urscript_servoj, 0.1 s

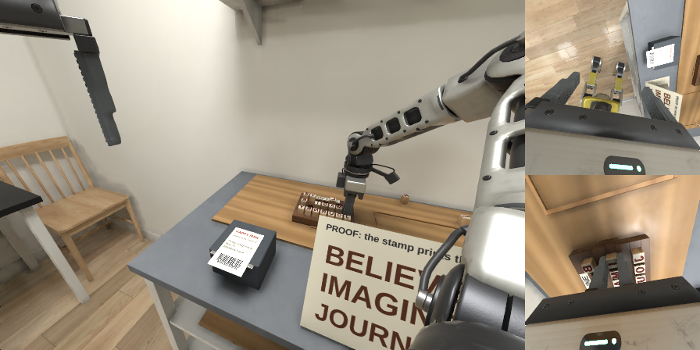R joints -10 129 -31 94 -44 54 131, 321 -555 52, 0 0 -100, -49 87 0, 17. L joints 128 10 -76 77 -55 115 -100, 341 6 356, 0 0 -100, 0 -100 0, 110. Torso joints 310. Base. Camera 112 -57 396, 71 -56 -43, -62 -78 0
servoj([-0.1731, 2.2457, -0.5412, 1.6339, -0.7746, 0.9504, 2.2872]) # right
rq_move(216) # right
servoj([2.2339, 0.1699, -1.3191, 1.3352, -0.9560, 2.0157, -1.7462]) # left
rq_move(0) # left
set_torso([0.310])
set_base([0.000, 0.000, 0.0000])

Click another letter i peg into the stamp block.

servoj([-0.1687, 2.2496, -0.5438, 1.6373, -0.7731, 0.9509, 2.2873]) # right
rq_move(183) # right
servoj([2.2346, 0.1698, -1.3187, 1.3339, -0.9557, 2.0166, -1.7465]) # left
set_base([0.000, 0.000, 0.0003])
